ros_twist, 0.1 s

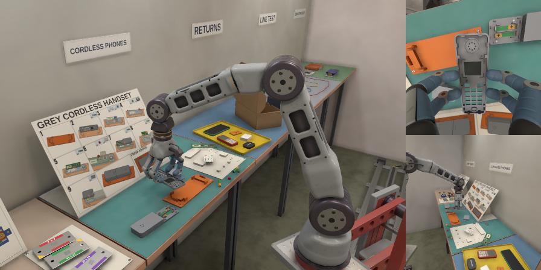R 693 -383 865, 0 1 -100, 96 29 0, 44, tips 18 -31 131, 18 29 130, -18 29 130, -18 -30 130. Base. Camera 1078 524 1467, -46 -79 -41, -87 50 2

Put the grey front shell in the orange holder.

twist: {linear: {x: -0.033, y: 0.010, z: 0.009}, angular: {x: 0.00, y: -0.01, z: 0.76}}
gripper: {position: 0.029}
thumb: {thumb_x: 0.000, thumb_y: 0.000, thumb_z: 0.000}
index: {index_x: 0.000, index_y: 0.000, index_z: 0.000}
middle: {middle_x: 0.000, middle_y: 0.000, middle_z: 0.000}
ring: {ring_x: 0.000, ring_y: 0.000, ring_z: 0.000}
cmd_vel: {linear: {x: 0.000, y: 0.000}, angular: {z: 0.00}}
